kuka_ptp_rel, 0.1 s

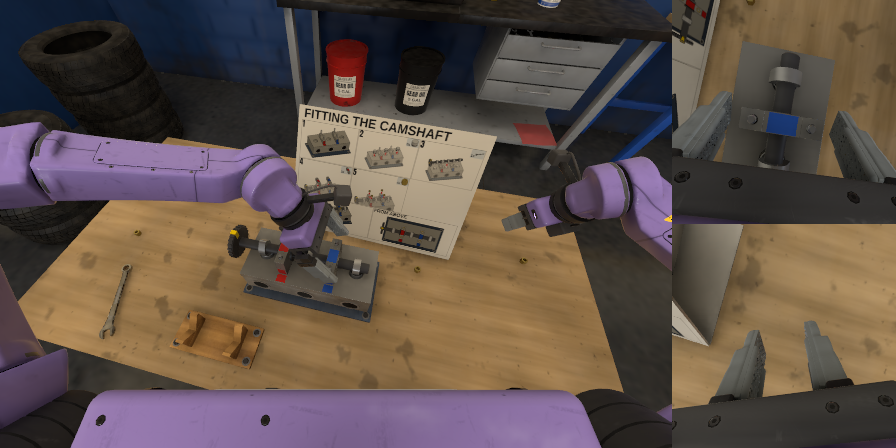R joints 128 98 55 126 50 90 -10, 451 -401 130, 37 0 -93, 22 -97 9, 39. L joints 120 39 62 124 110 53 -50, 363 2 151, -12 -48 -87, -97 22 1, 94. Torso joints 746. Base. Head 0 56. Camera 121 0 610, 56 0 -83, 0 -100 0

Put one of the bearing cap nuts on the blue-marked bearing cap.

R: PTP_REL {A1 -1.36, A2 -1.41, A3 -1.15, A4 -3.56, A5 1.28, A6 1.06, A7 -6.26}
L: PTP_REL {A1 3.68, A2 2.34, A3 -1.62, A4 1.35, A5 -1.54, A6 1.62, A7 5.27}
